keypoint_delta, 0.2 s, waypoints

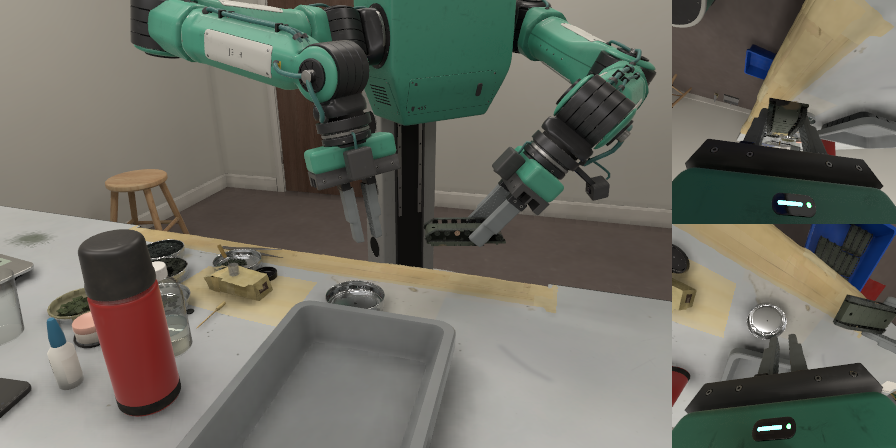R 26 266 611, 16 98 -13, 95 -12 29, 15. L 185 288 647, -64 76 8, -11 1 -99, 45. Camera 1122, -2 38 92, 100 6 0

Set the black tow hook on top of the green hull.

R500500489482501516485504505 L500500500501500506499500494
